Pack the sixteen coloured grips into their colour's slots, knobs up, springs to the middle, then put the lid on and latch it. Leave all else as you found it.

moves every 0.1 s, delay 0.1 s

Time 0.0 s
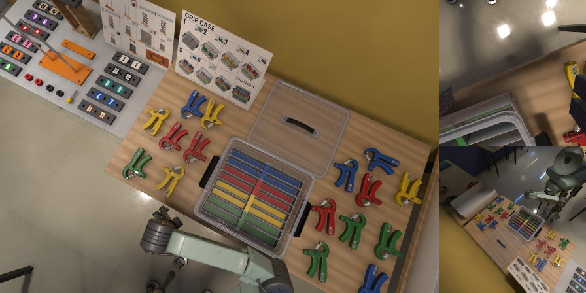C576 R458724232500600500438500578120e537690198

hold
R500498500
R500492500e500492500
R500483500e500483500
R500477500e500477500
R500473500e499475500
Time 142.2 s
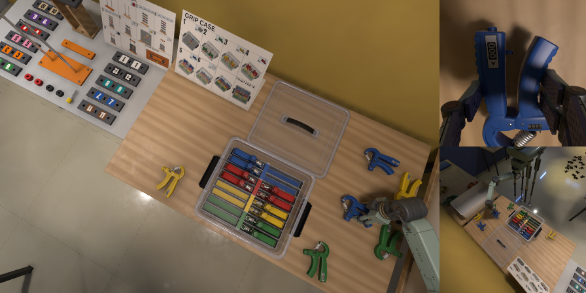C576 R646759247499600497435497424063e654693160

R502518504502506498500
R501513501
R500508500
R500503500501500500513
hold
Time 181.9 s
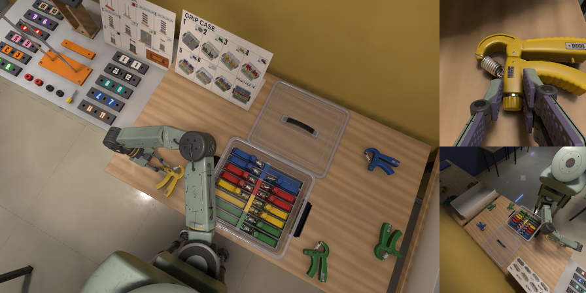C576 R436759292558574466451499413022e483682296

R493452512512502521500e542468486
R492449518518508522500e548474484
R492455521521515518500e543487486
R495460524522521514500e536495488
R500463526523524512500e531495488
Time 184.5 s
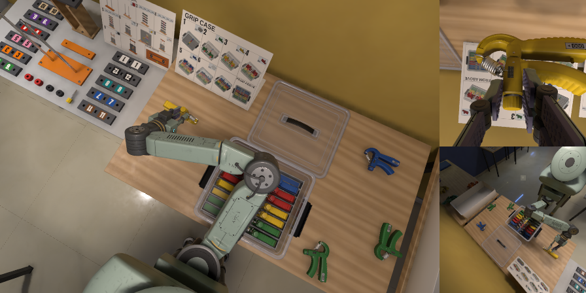C576 R463709332537570561412506546022e528662270

B486477500
B484473500
B482469500
B480465500
B477462499
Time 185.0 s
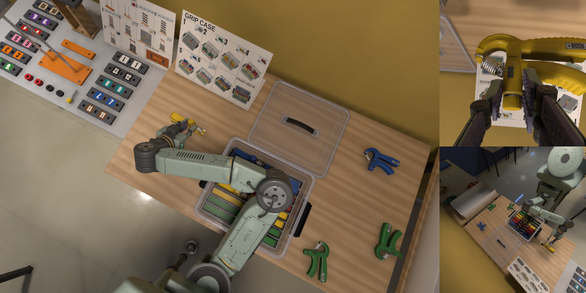C576 R472709318537570561412506546022e538662255

B476460499
B476459500
B475456500
B474456500
B473456500
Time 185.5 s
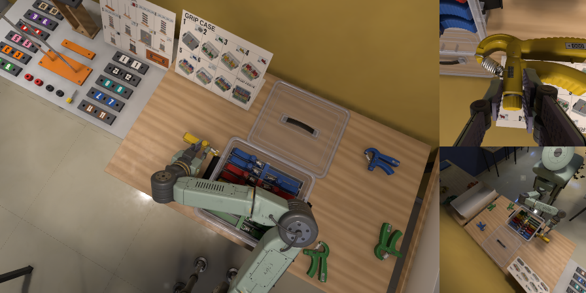C576 R486709296537570561412506546022e552662233

B474457500
B475458499
B476459499
B477461500
B479463500
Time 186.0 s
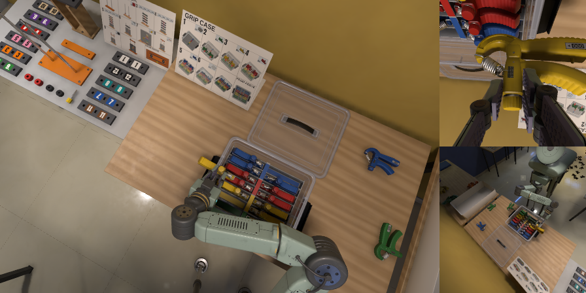C576 R500709273537570561412506547022e566662211

B481467500
B482470500
B484474500
B487479500
B490483500
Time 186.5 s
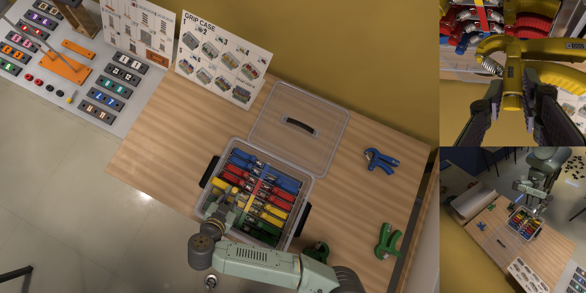C576 R510709257537570561412506547022e575662195

B493488500
B496493500
hold
hold
hold
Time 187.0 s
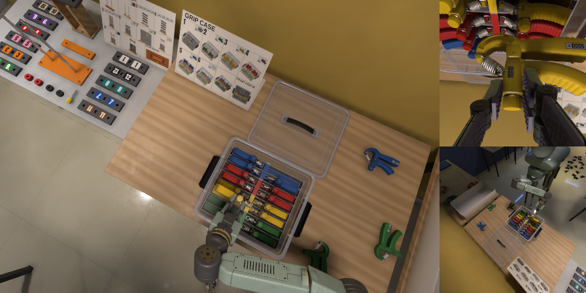C576 R513709253537570561412506546022e577662192

hold
R499501500
R495511500e499517512
R492523501e497526518
R492536501e496524516
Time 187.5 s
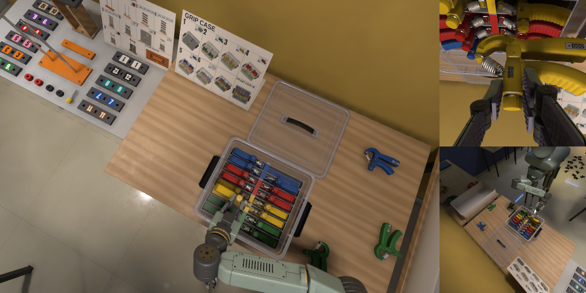C576 R511712253537571561412506547022e576668196

R495543500e496519512
R498548499e498518510
R499547500e497513508
R500544499
R500536499
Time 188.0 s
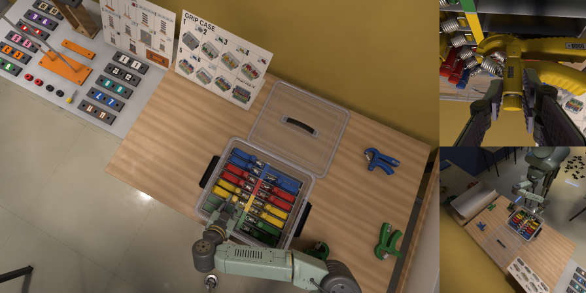C576 R510736253537570561412506547022e574676202

R500528499
R500520500
R499511500
R500504500500500500514
hold
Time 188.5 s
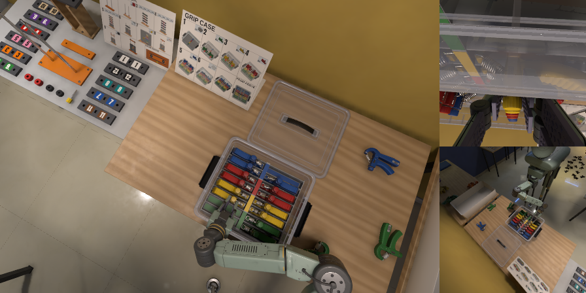C576 R510748253537570561412506547022e573681204

hold
hold
hold
hold
R500487500
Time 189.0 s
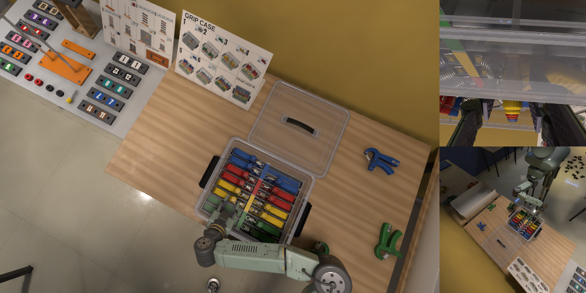C576 R510748253537570561412506547036e573681204

R502474499500501501500
R515468496501506506500
R530471492501513512540e534496476
R543478489497520518500e544506470
R548486487492524521500e546513467
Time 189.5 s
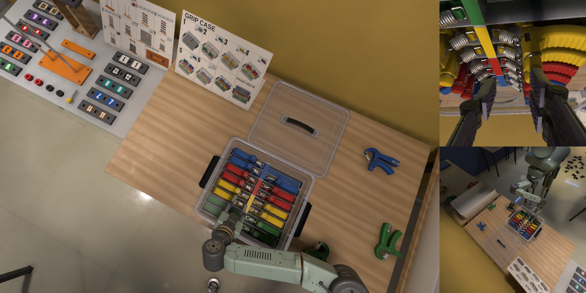C576 R521734250535577554421493561044e586677194

R552490486490526521500e545516464
R555493485489528520500e539513462
R556494484489529517500e531498460
R558494484488531516500e525494461
R557495484489531513500
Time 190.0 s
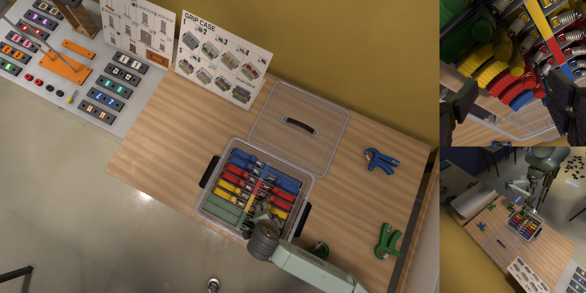C576 R550729242524595522466487593076e605680173

R556497485489531511500e515492467
R556497485489531508500e510487470
R559496485489532507500
R557498485490532505500
R558499486490532502500
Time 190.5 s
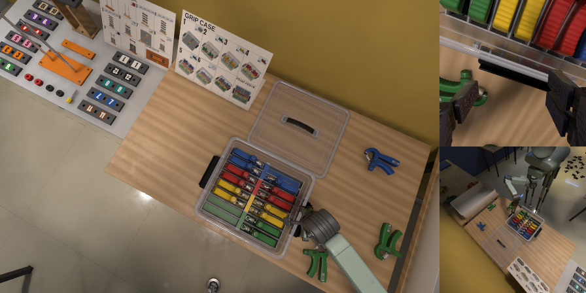C576 R580727234511599492524505597076e612678158

R558500486491532500500
R557501486492532498500
R558502486492532497500
R557503487493532496500e499492496
R557505488495532494500e497488498
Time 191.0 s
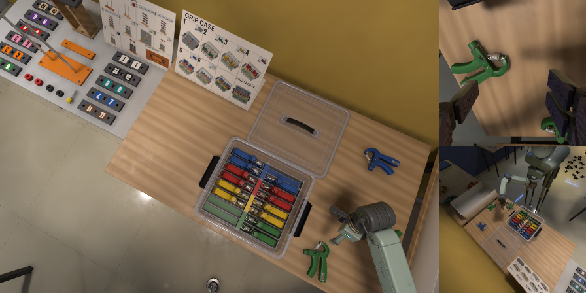C576 R611728227501596473575517564076e613677154

R558506488496533492500e498494500
R558508489497532491500
R558510490499532491500
R557512490501532490500
R556515490503532490500
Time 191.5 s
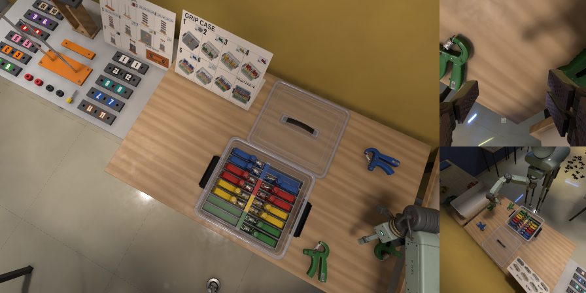C576 R642732220496595470599507508076e613678155

R556518492506533490500
R554521493510531490500
R551526494513526491500
R545530494516519493500
R531529497515510495500
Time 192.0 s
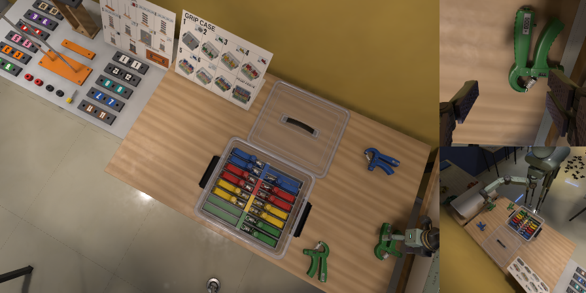C576 R670744216498599490590498457076e617687150

R518525500512503497500
R506514503507500498500
hold
hold
R500500500
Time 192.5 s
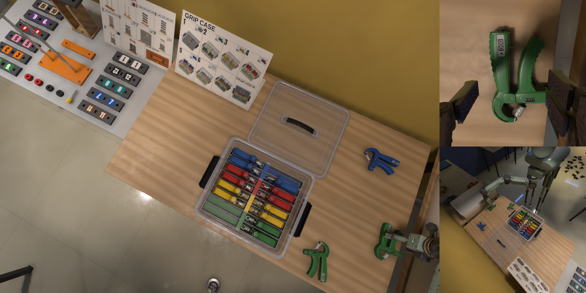C576 R675751216500600501589500454076e619690144

hold
hold
hold
R500501501
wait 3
R500511499
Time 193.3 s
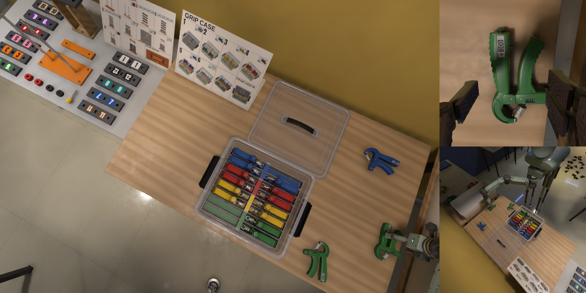C576 R675751216501600501589500454076e619690144

R500522499
R500529499
R500528500
R499523500
R500515500
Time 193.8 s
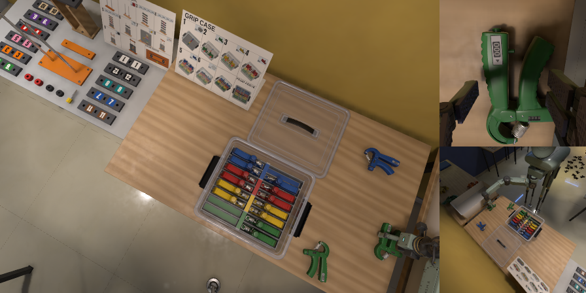C576 R675764216500600501589500454076e620696143

R500508500
hold
hold
R500500500500500500471
hold
hold
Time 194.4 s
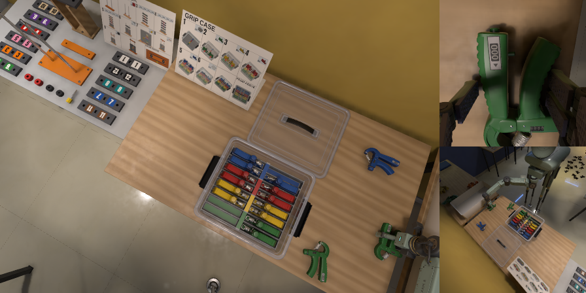C576 R675766216500600501589500454074e620698143

hold
hold
hold
hold
hold
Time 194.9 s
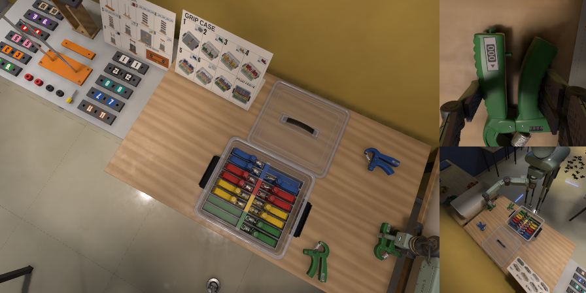C576 R675766216500600501589500454063e620698143

hold
hold
hold
R498488503
R495477509500502501500
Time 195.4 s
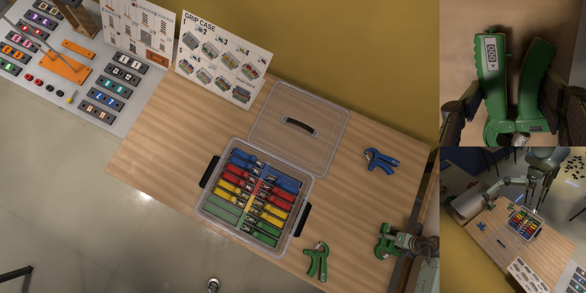C576 R674765216500600501589500454063e620697143

R484471523499507502500
R473472537499511502500
R464477547499513502500
R461485550499514502500
R461493551499515501500
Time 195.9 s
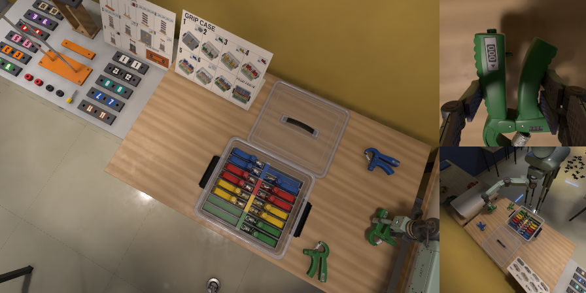C576 R660752236497600500578503438063e616691158

R462499551499515500500
R464505551500515499500
R466509549500515498500
R472514541500513498500
R479517532501511498500
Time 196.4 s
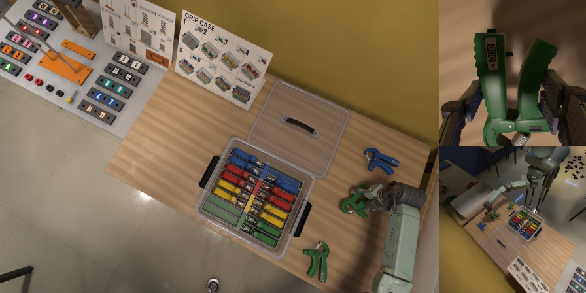C576 R642755261498600500559501419063e605694180

R486521522501509498500
R492521513500507498500
R497518505500504499500
R500513501
R500506500
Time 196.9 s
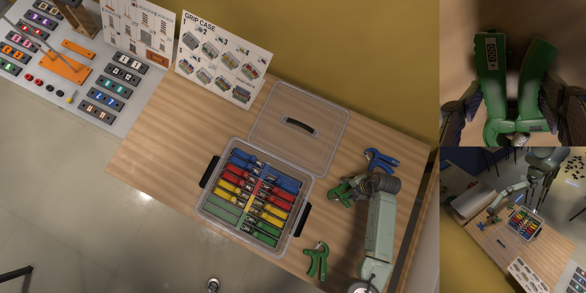C576 R637766268501600500549500413063e601700185

R500502500500500500513
hold
hold
hold
hold
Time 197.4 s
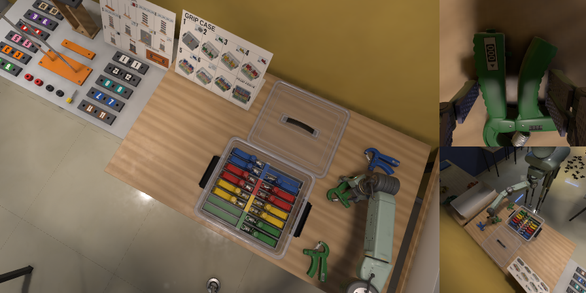C576 R637766268501600500549500413076e601700185

hold
R500488500
R501476499500498500500
R504469497500488500500
R508473494500476500500
R512483490501469498500
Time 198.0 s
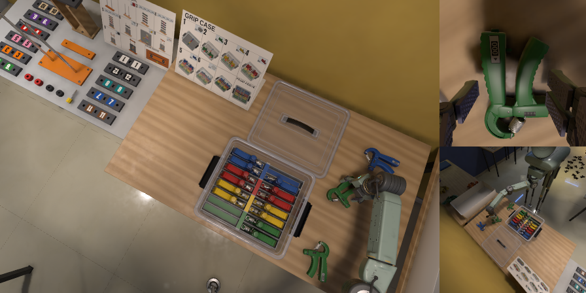C576 R639756267501600500560500420076e601695184

R515492487503468496460
R514497485507468493500
R512499485511468491500
R507499484513469492500
R503499483515470494500
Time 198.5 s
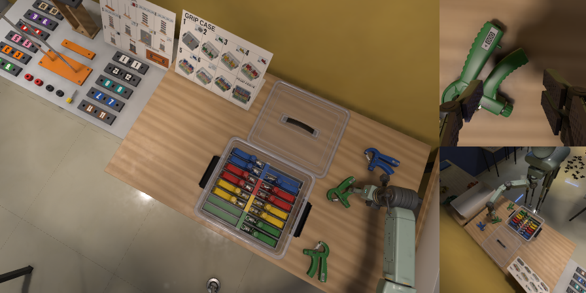C576 R645753260510598515594496467058e614690162

R500499482517471498500
R498499482520471502500
R495498484522473505500
R494498486523475507500
R493497487524477509500
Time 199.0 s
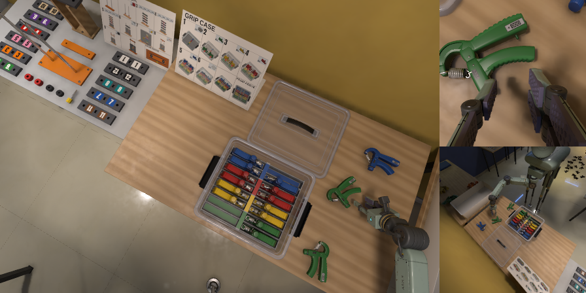C576 R644752251494587550598497517036e622703132

R493498489524479511500
R493499491525481513500
R493501494524483513500
R495503497520487511500
R496503500513491507500
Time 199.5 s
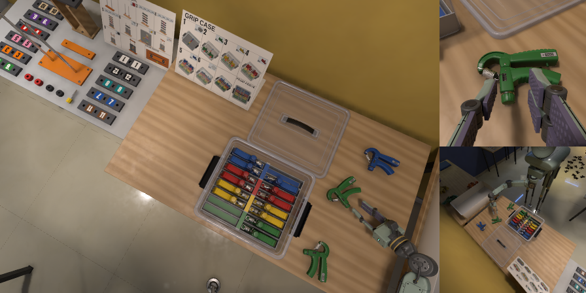C576 R641751246459555573587499550036e619729125

R497502500507495504500
hold
hold
hold
R497510505
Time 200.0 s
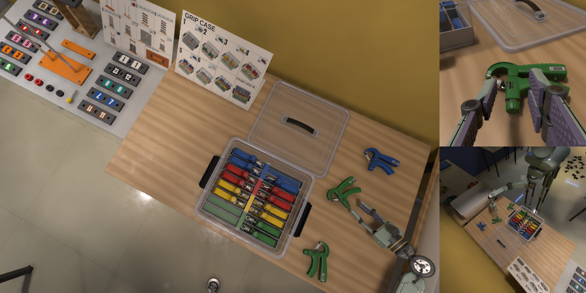C576 R640751246452546575584499555036e618733126

R494519510
R492525513500500501500
R493525512
R494520510
R496513506
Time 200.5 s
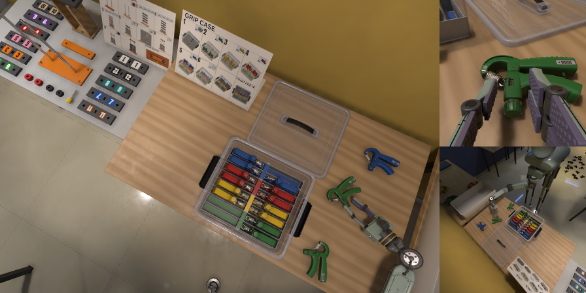C576 R637762251451545575583500555036e616738131

R498506503
R499502501
hold
R500500500500500500477
hold
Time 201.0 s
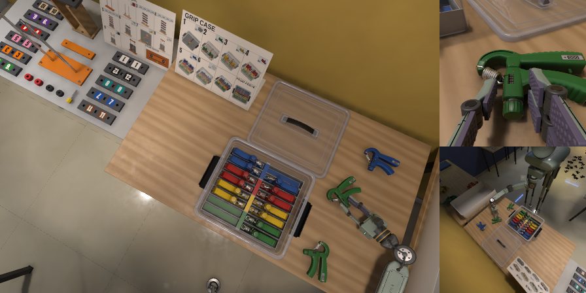C576 R636764252451545575584499555035e616739131

hold
hold
hold
hold
hold
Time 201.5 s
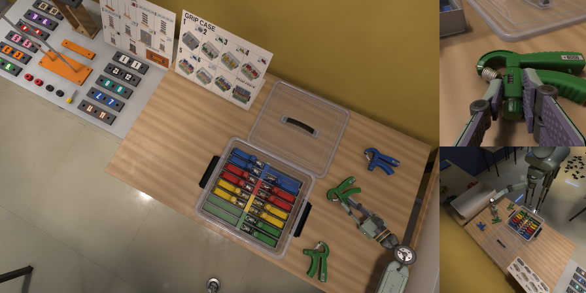C576 R636764252451545575584499555022e616739131

hold
hold
hold
R499488500
R498475500500500499500
